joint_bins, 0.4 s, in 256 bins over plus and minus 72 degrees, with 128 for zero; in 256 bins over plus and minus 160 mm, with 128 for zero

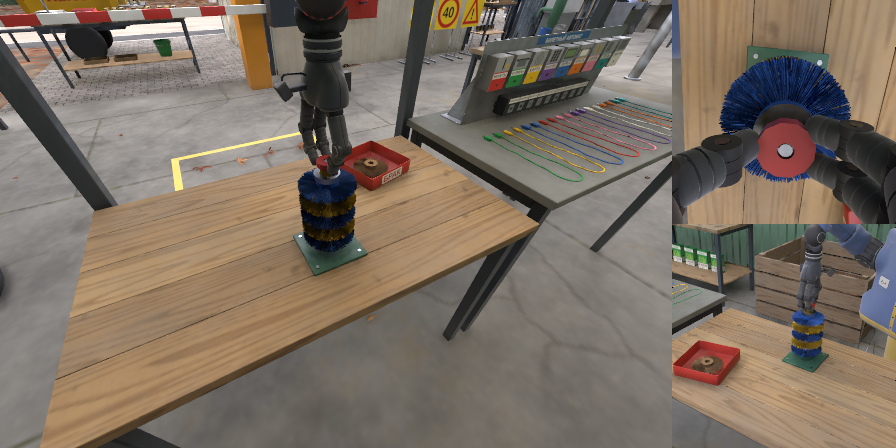R joints 131 22 -105 113 -77 35 153, 628 -5 260, 0 0 -100, 89 45 0, 31, tips 0 -28 176, 15 24 177, -15 27 178. Torso joints 463. Camera 138 -6 534, 73 -3 -68, -4 -100 0

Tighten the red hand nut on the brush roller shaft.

130 128 126 128 131 129 143 61 128 108 135 128 141 131 128 145 132 128
